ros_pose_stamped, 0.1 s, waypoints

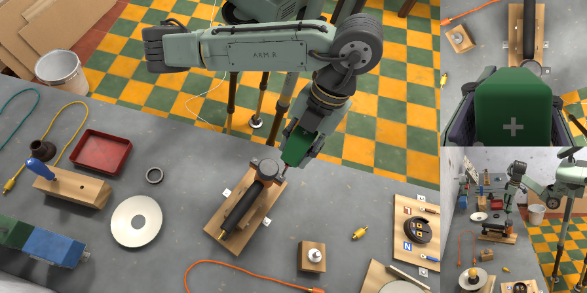R 448 376 295, 25 5 -97, 18 -98 -1, 42. Base. Camera 750 466 824, -32 -34 -89, -74 68 0
pose: {position: {x: 0.4481, y: 0.3765, z: 0.2948}, orientation: {x: -0.987, y: -0.088, z: -0.130, w: 0.015}}
gripper: {position: 0.0415}
base: {forward: 0.0000, left: 0.0000, turn_left: 0.000}

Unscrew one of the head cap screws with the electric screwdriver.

pose: {position: {x: 0.4500, y: 0.3658, z: 0.3180}, orientation: {x: -0.987, y: -0.089, z: -0.131, w: 0.014}}
gripper: {position: 0.0318}
base: {forward: -0.0001, left: -0.0001, turn_left: 0.000}
